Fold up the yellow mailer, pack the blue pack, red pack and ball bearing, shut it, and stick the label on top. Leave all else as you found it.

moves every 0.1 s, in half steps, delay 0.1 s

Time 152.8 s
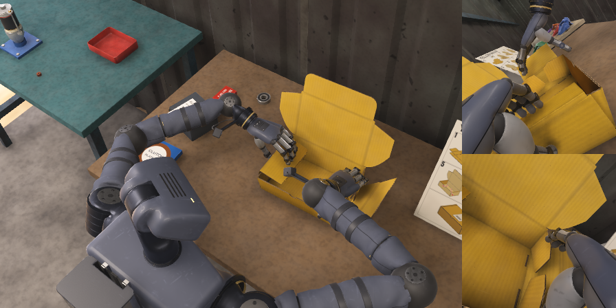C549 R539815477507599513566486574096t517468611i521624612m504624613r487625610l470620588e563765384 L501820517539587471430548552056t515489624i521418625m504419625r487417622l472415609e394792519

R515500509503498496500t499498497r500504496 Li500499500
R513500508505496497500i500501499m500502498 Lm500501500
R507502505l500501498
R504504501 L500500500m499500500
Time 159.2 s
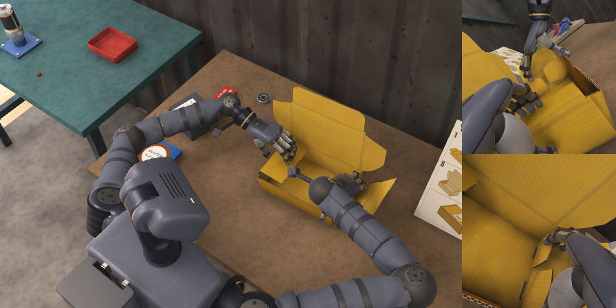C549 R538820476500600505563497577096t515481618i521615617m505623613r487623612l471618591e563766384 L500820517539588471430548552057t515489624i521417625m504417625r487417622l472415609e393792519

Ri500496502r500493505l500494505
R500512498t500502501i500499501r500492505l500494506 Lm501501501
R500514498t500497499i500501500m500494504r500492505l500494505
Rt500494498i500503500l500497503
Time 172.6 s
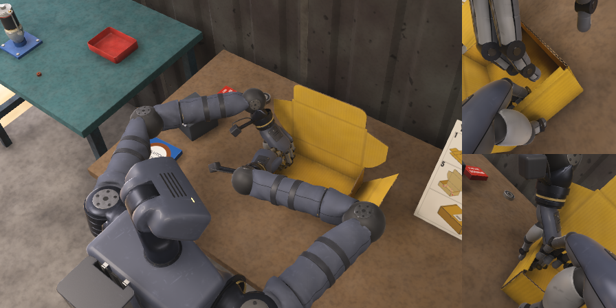C549 R490813499510597524538474589068t515506624i521588625m504588625r488589621l473590609e544764423 L497830522490599508426487566004t515449622i520429624m504430624r488433620l473430609e409776521

hold
R502512498 Li501522493r500505499
R502524498
R502526498
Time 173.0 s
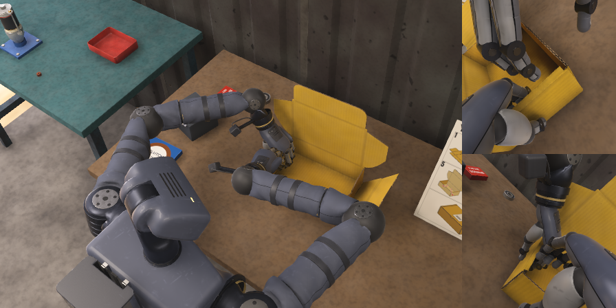C549 R490814499510597524538474589068t515506624i521588625m504588625r488589621l473590609e544765423 L496830522491599508426487566004t515449622i521429624m504430624r488433620l473430609e409776521

R500522498 Lr500503499
R498522498 L500504498503500505500
R498528498 L502504498507502509500
R500532498 L503504496510502514500
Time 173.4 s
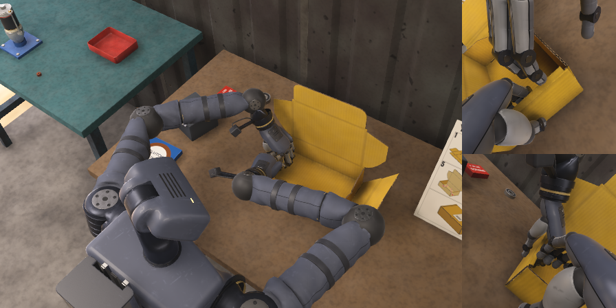C549 R489817499511596526538472588069t515506624i520590625m504588625r488589621l473590609e544767423 L496830522490599510426486565003t515449622i522430624m504431624r487433620l473430609e409776521

R502536498i501496501 L503504496510500514500
R502538500i502494501 L505504497510500514500t501474485m500509497r501504499l500501500
R502540502i502492502 L502504498511502516500
R504540503i502490502 L502504498511502516500
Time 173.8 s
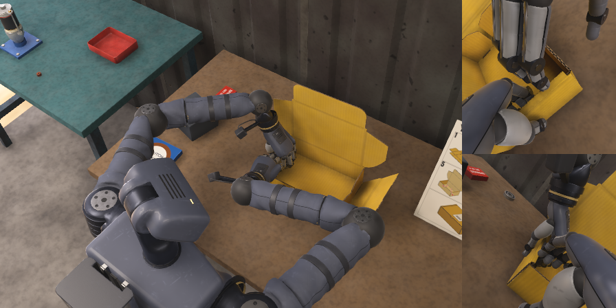C549 R489818498511595529538469587071t515505624i520594624m504588625r488589621l473590609e544769423 L497830522481597518427474564004t515450622i522430624m504431623r487434620l473430609e413773521

R506540501i502489502 L502504498510502514500
R506540503i502487502 L502504500507502509500t501472484
Ri502485502
Ri502484502
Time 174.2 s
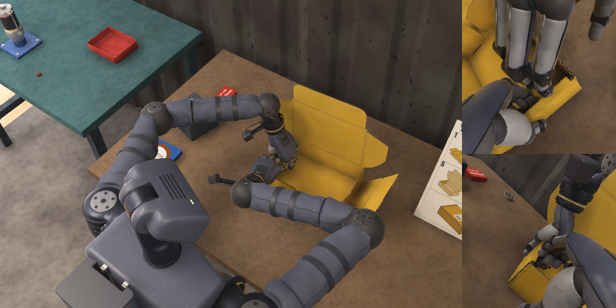C549 R489818498512594531538467586071t515505624i520595624m504588625r488589621l473590609e544770423 L497829522473593525430463562005t515451623i522430624m504431623r488434620l473431609e418771520

Ri502483502 L500504502
Ri502482501
Ri502481501
Ri502480501 Lt501478488i499516495m501507497
Ri502480501 Lt500492497i500506499m500502499r500501500
Ri502479501 Lt500501500i500499500m500499500r500499500l500499500
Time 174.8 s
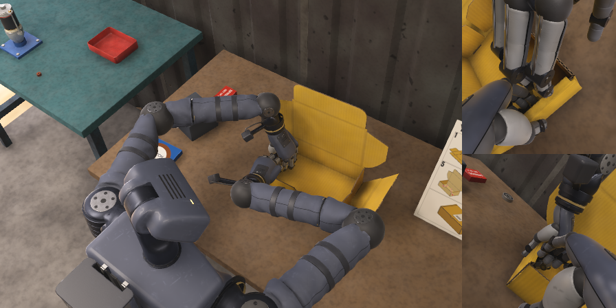C549 R489818498512594531538467586070t515505624i520593625m504588625r488589621l473590609e544770423 L497829522473593525430463562005t515451623i522430624m504431623r488434620l473431609e418771520

Ri502478500 Lt500502500i500498500m500498500r500498500l500497500
Ri502478500 Lt500503500i500497500m500497500r500497500l500496500
Ri501477500 Lt500503500i500497500m500496500r500496500l500495500
L502502502500500502500t500519501i500493501m500493501r500494501l500496500
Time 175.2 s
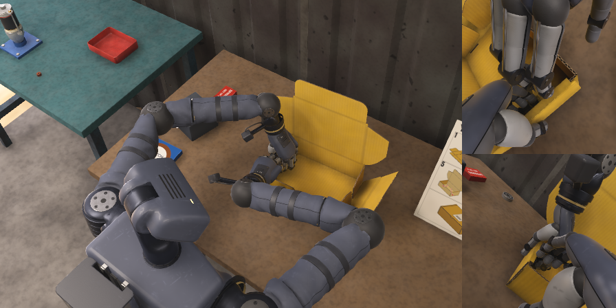C549 R489818499512594531538467586070t515505624i522592625m504588625r488589621l473590609e544770423 L497829522473593525431463562011t515454623i522427625m504429623r488432620l473428609e418771520

Ri500476499 Lt500525500m500496501r500496501l500499500
L501504504t500520500i499498500m500499501r500500501l499502500
Ri499475499 Lt500509500i499503500m500503501r500503500
Ri499475499 Lt500501501i499504500m500505501
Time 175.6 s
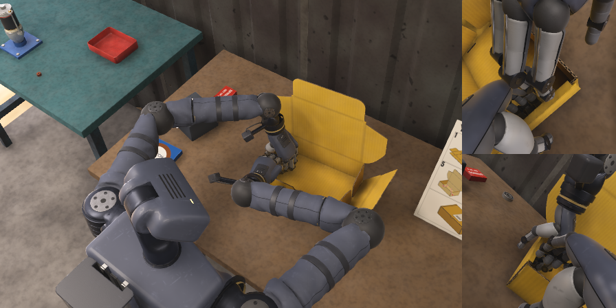C549 R489818499512594531538467586070t515505624i523591625m504588625r488589621l473590609e544770423 L497829522472593525431462562038t515475624i522421625m504423624r488427621l473425609e418771520

Ri499474499 Li500505500m500506500r500501500l500501500
Ri499474499 Li500505500m500504500
Ri499473498 Li500506500
Li500504500
